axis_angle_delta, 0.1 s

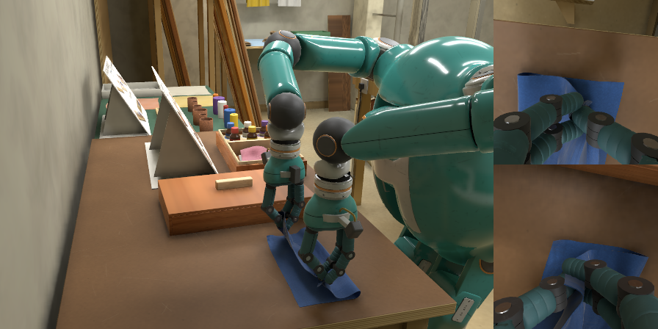R 428 131 50, 0 -1 -100, -95 -32 0, 0, tips 0 -5 145, 12 -3 145, -12 4 148. L 405 332 51, 1 -1 -100, 100 10 1, 0, tips 0 6 145, 12 -2 147, -12 0 145. Base. Camera 675 993 502, -18 -92 -34, -98 19 0

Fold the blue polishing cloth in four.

right position: -0.6 0.0 0.6; rotation: -0.09 -0.37 0.92 0.1; gripper: 0.0; thumb: 0.0 2.5 -1.6; index: 0.0 -1.7 -1.0; middle: 0.0 -2.4 -1.4
left position: -0.5 0.0 0.4; thumb: 0.0 -2.4 -1.4; index: 0.0 2.2 -1.2; middle: 0.0 1.5 -0.9
base: 0.0 0.0 0.0
